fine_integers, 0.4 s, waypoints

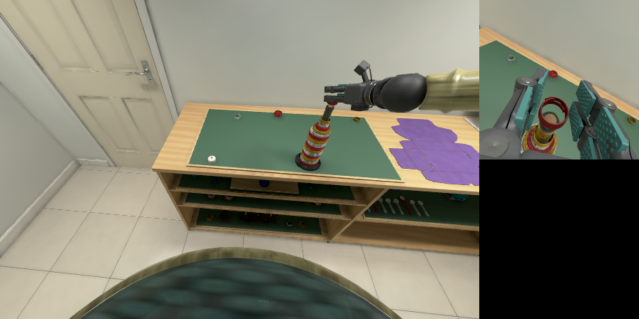R 754 -274 367, 84 28 -46, 31 -95 0, 40. Base. Camera 128 6 688, 67 6 -74, 8 -100 0
75383,-27429,36701,-25192,-4052,-15363,3966,0,0,0

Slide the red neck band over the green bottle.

75315,-27474,36193,-25273,-3992,-15292,3791,-6,1,-2
